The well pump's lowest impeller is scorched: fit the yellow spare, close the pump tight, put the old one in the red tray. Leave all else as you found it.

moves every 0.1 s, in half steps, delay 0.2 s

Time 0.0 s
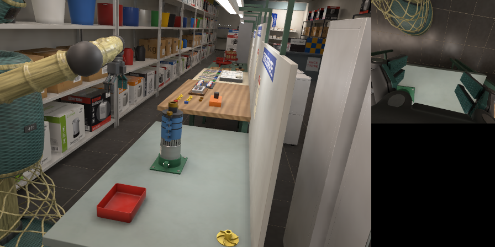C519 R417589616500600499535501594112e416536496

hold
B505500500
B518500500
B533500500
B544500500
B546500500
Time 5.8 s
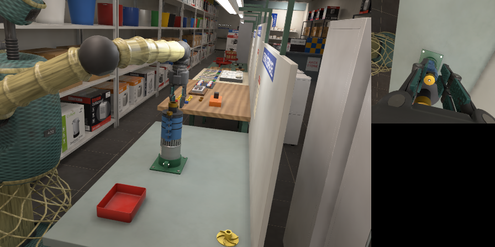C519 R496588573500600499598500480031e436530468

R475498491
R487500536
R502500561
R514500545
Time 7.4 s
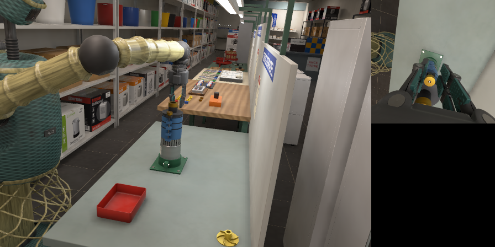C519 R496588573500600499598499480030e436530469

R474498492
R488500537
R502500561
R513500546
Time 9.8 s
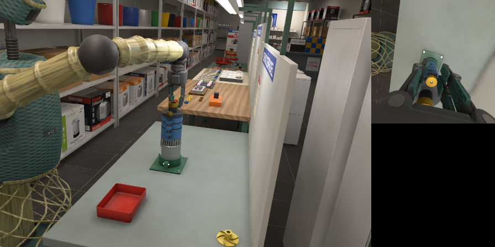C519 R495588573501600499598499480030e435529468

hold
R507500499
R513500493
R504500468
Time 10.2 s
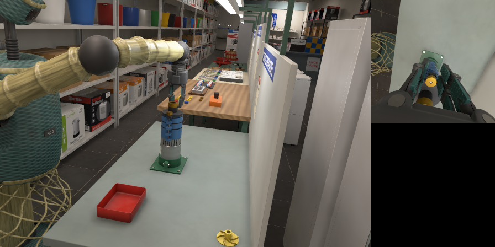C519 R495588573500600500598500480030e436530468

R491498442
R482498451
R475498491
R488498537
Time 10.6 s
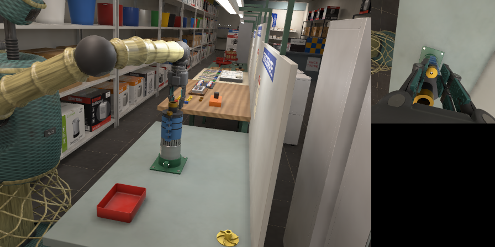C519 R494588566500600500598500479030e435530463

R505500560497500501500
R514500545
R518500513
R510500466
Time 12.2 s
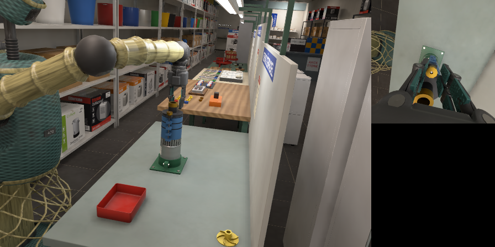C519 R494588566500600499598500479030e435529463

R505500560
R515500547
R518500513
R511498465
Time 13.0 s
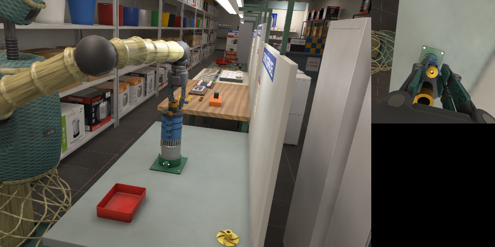C519 R494588566500600499598500479030e435529463

R503498559
R505496540
R504492505500500500485
R502490488502500501500
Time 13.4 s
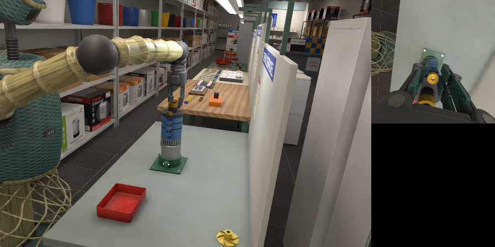C519 R494588572501600499598499479031e435529466

hold
hold
R497498501500496500500
R495496502500468500500
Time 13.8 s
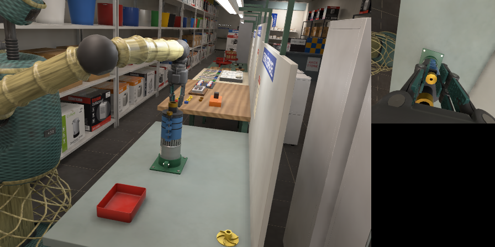C519 R495587571500600499598500480023e435529467

R490494501500438500490
R489492499499426502500
R489490499499424502500
R490492497500424500500
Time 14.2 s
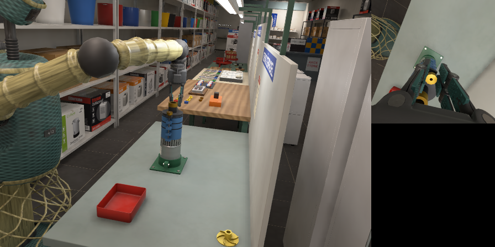C519 R494586571501600499599499511023e436531466

R490492497500430500500
R493496496500456500500
hold
hold
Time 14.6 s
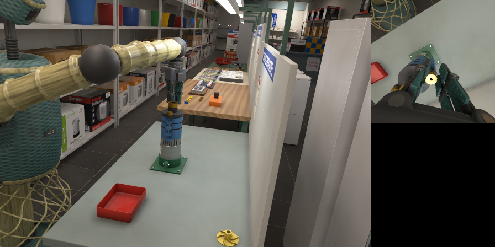C519 R492585571501600499580500560023e438535464

R502498501
R500496500
R500486500
R497476501
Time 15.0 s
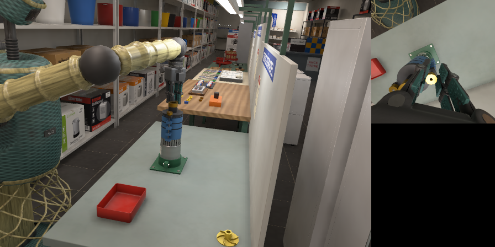C519 R492585571501600499579500562023e438536463

R485470498499504502500
R467470493499510502500
R439486486500518500500
R415510480500526500500
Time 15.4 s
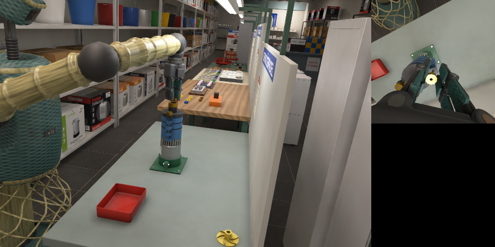C519 R489580570500600499580501560023e437534463

R401536476500534500500
R401556476501540503500
R417580481501542503500
R435604484501544503500
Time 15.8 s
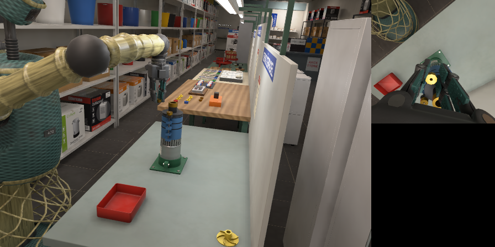C519 R471584566501600499591499541023e432529454

R456618489501542503500
R470622492499538502500
R478622494500538500500
R481624496500536500500
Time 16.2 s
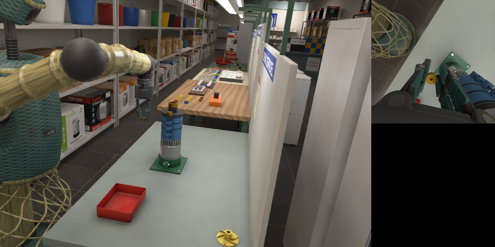C519 R458607563500600499599500510023e431531447

R484622496500532500500
R486618497500526500500
R492600498501516498500
R496580500
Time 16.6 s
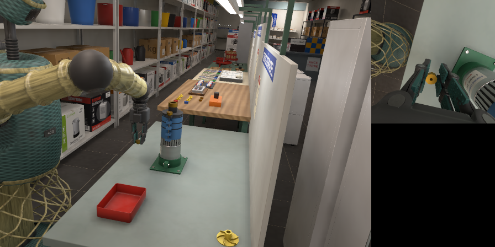C519 R454635562500600499599500484023e435538449

R498552499
R500530500
R500512500
R500504500500500500522
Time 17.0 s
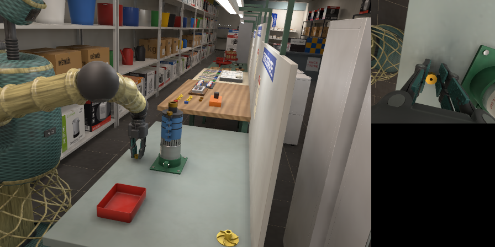C519 R454651561501600499598499480023e439546452

hold
hold
hold
R500500500
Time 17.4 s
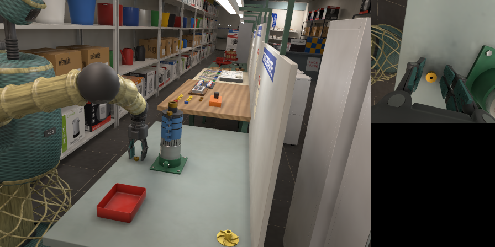C519 R454652562501600499598499480045e439547452

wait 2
R500488500
R500470500
R503442499
R504418497
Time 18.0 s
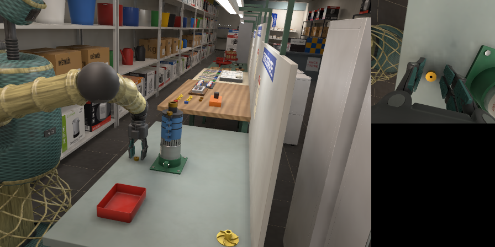C519 R454650562501600499598499480045e439546452

R508396493
R515382490500500500490
R520376486
R520378484
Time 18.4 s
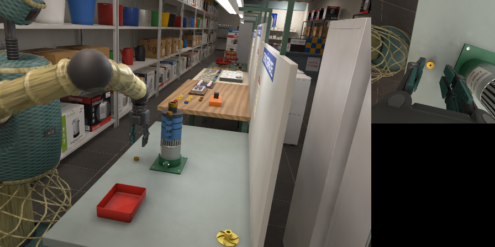C519 R455630560501600499598499480045e435538449

R523378483
R523378483
R528378479
R534382473
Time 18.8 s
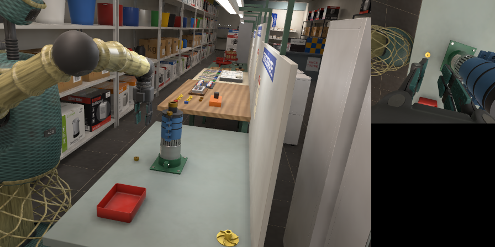C519 R460603557501600500598499479035e428526443

R547392465
R561408454e486488485
R573440445
R579478437
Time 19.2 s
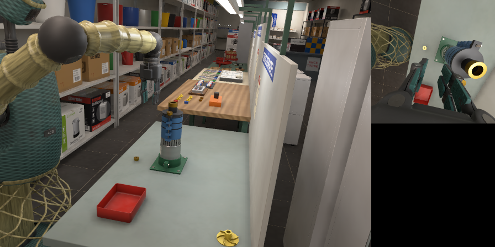C519 R468578550500600500598500479035e421518440

R574512443
R559534453
R533556475
R512568491
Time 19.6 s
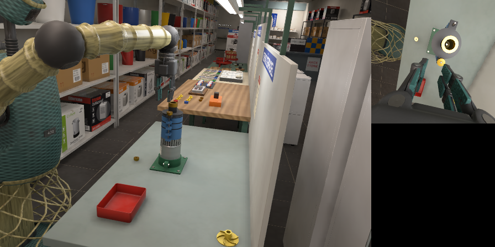C519 R484574537500600500598500479035e421521435

R503558499
R500538500498500499495
R491518500
R487506507
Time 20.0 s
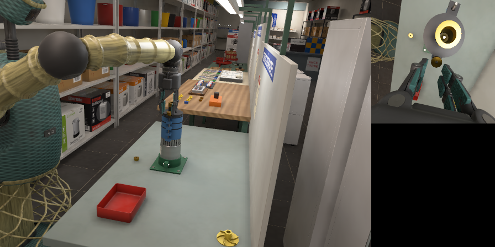C519 R487586535500600499598500479035e423527433

R493500533
R502500558
R514500549
R520500514
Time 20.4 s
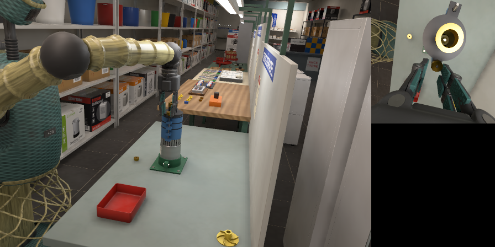C519 R487588538501600499598498478032e424527434

R510500466
R492500441
R480498459
R477498492
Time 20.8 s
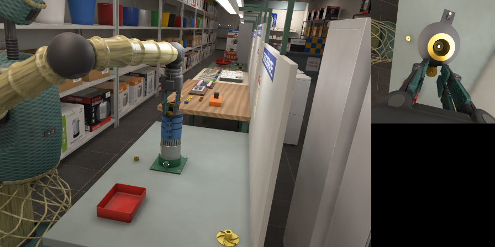C519 R489588538500600499598500479031e426528438

R488500537500500500500
R503500559
R513500546
R519500511
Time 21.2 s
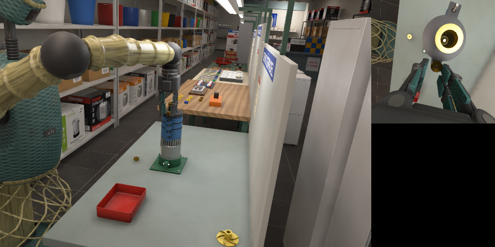C519 R487588539501600499598499478031e424527434

R510500469
R493500443
R480498459
R476498489
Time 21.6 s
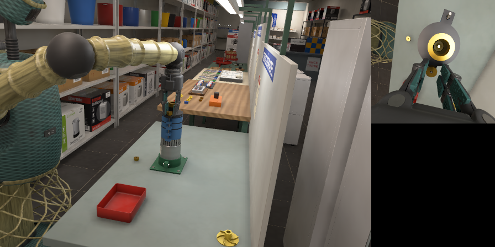C519 R489588539500600499598500479031e426527438

R488500534e511500522
R502500561
R514500549
R519500511
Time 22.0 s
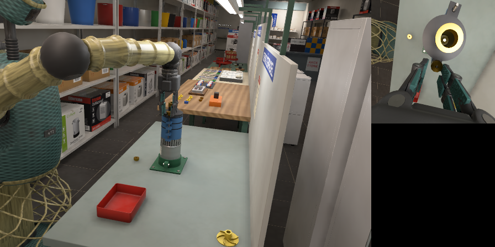C519 R487588538501600499598499478032e424527434

R510500466
R494500441
R480500459
R477500492
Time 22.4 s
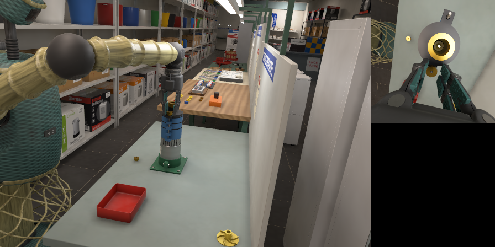C519 R489588538500600499598500479031e426528437

R488500537
R505498560
R515498547
R518500513
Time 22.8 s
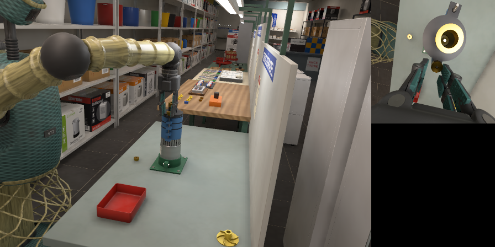C519 R487588538501600499598499478032e424527434

R510500466
R494500441
R487498458
R490498485
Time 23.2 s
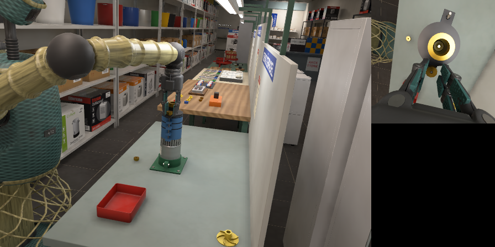C519 R489588538500600499598500479031e426528438

R493500505
hold
hold
hold
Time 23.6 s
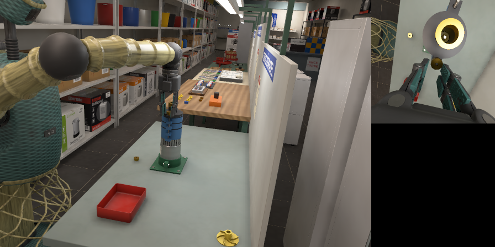C519 R487588535500600499598499479030e424528433

R493500501
R488500505
R494500531
R504500558
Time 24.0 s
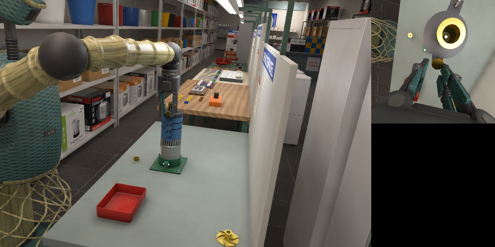C519 R486588535501600499598499479031e424527432

R515500547
R520500514
R511500465
R492500441
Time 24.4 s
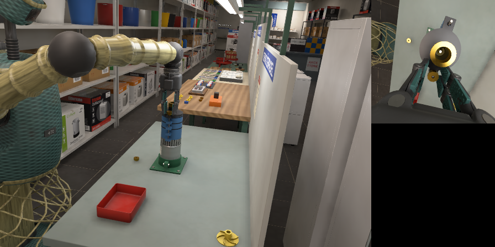C519 R489588543501600499598499479030e426527439

R480498459
R477498492
R489500535
R503500559
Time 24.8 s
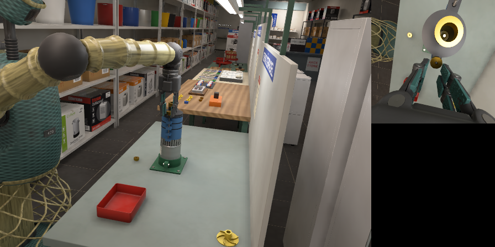C519 R487588535500600500598500479030e424528433

R513500546
R521500512
R511500467
R493500443
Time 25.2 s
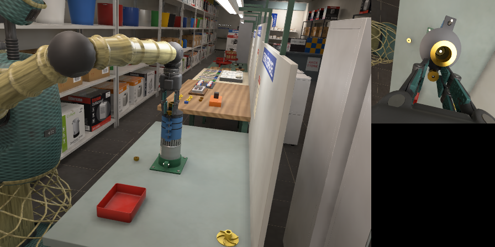C519 R489588543501600499598499479030e426527439

R479498456
R478500490e492502482
R488500537
R505500560
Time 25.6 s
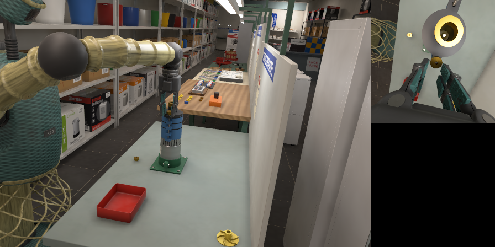C519 R487588534500600500598500479030e423527433

R513500546
R519500511
R511500467
R494500441
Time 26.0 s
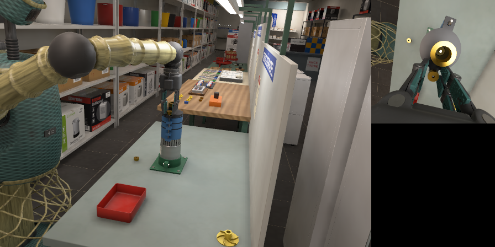C519 R489588543501600499598499479030e426527439

R481500457
R478500490
R488500537
R505500560
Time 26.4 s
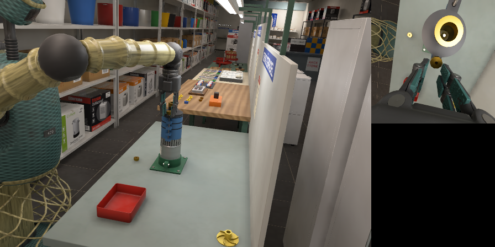C519 R487588534500600500598500479030e424528432

R513500546
R519500511
R511500467
R494500441
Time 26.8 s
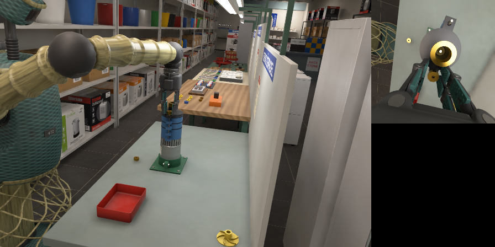C519 R489588543501600499598499479030e426527439

R479498456
R478498490
R488500537
R505500560
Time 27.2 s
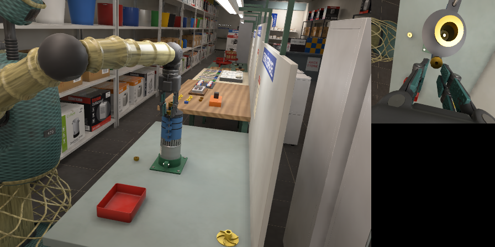C519 R487588534500600500598500479030e424528432

R514500545
R520498509
R510498466
R495500444
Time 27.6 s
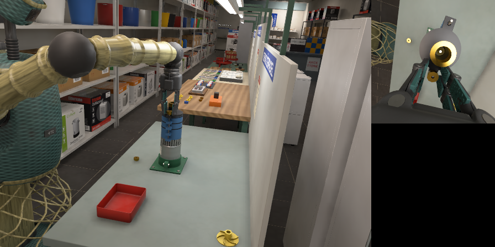C519 R489588543501600499598499479030e426527439

R487496465
R492492498500500500484
R495494513
R498496508
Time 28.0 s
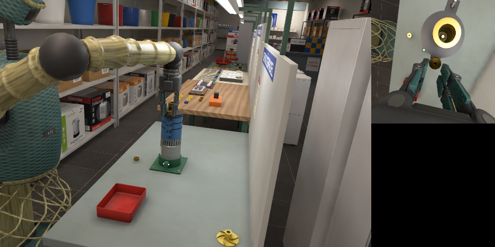C519 R488587535500600500598500479030e424528433

hold
R499498502500494500500
R503496502500468500500
R506494501500440500500
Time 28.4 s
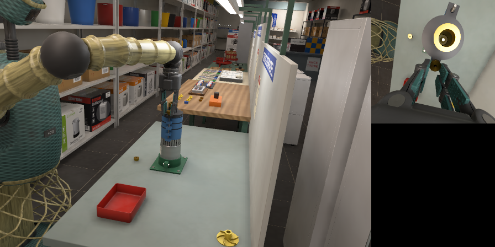C519 R488587536500600499598500480023e424527434

R508494502500426500500
R508492502500422500500
R507490504500422500500
R506492506500428500500
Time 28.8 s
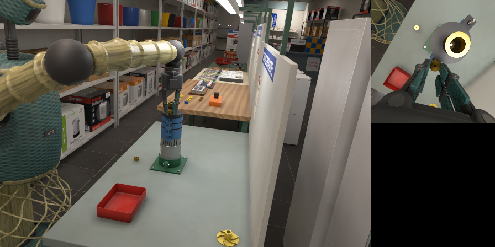C519 R489586537501600499597500524023e426531434

R503496504500456500500
hold
hold
R497484501501498503500
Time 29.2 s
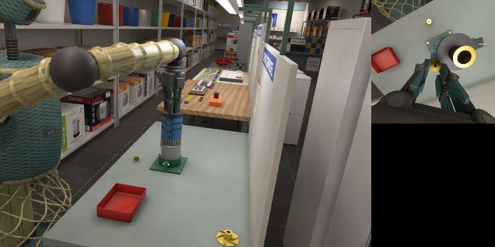C519 R491585537501600499579500561023e429535434

R495468497501500503500
R484462484500506500500e487488483
R471468465500514500500
R457490446500526500500
